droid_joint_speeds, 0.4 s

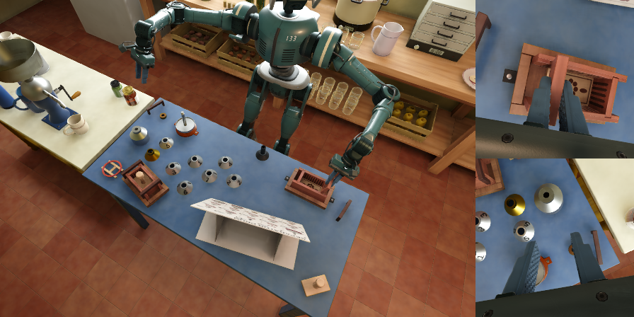R joints 102 68 -85 85 -100 86 33, 540 -465 319, 39 -11 -91, -29 -96 -1, 37. L joints 34 72 -34 87 -95 63 6, 513 461 128, 44 -20 -88, -2 -98 21, 11. Torso joints 419. Base. Camera 1164 370 1152, -47 -26 -85, -48 88 0

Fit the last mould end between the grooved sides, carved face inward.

[0.00, 0.00, 0.00, 0.00, 0.00, 0.00, 0.00, 0.66, -0.01, -0.01, 0.00, -0.02, 0.00, -0.01, -0.02, 0.93, 0.000, 0.000, 0.000, 0.000]
